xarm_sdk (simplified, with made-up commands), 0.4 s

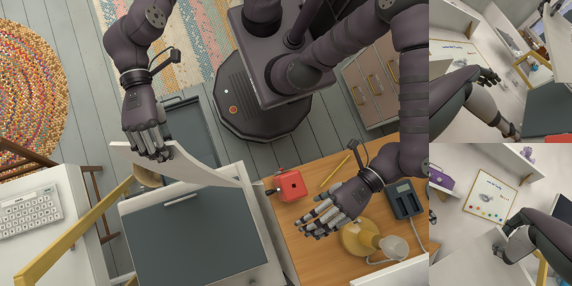R 538 348 587, -8 74 -67, 24 67 70, 5, tips 16 33 137, 17 55 141, 4 51 140, -12 45 135, -27 51 121. L 257 593 449, 67 21 -71, -67 -21 -71, 114, tips 15 25 137, 21 -109 141, 4 -109 140, -13 -110 136, -28 -111 118. Camera 470 458 1201, -5 -15 -99, -94 33 0
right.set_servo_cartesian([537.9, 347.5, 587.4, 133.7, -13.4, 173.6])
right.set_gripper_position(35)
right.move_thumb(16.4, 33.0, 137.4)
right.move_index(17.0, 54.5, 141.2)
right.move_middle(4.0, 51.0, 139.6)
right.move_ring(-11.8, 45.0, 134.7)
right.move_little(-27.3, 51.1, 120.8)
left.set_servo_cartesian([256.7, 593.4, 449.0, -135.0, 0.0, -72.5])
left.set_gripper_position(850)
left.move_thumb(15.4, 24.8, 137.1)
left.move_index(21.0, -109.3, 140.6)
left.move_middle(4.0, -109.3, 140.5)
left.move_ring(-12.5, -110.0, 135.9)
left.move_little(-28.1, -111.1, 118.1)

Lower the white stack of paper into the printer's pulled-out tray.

right.set_servo_cartesian([542.1, 339.0, 590.7, 133.4, -13.5, 173.9])
right.set_gripper_position(0)
right.move_thumb(14.3, 56.0, 129.3)
right.move_index(18.6, 31.4, 128.8)
right.move_middle(4.8, 41.6, 134.2)
right.move_ring(-11.5, 44.7, 134.0)
right.move_little(-27.3, 51.3, 120.8)
left.set_servo_cartesian([256.8, 593.5, 448.8, -135.1, -0.1, -72.5])
left.move_thumb(14.9, 25.1, 137.2)
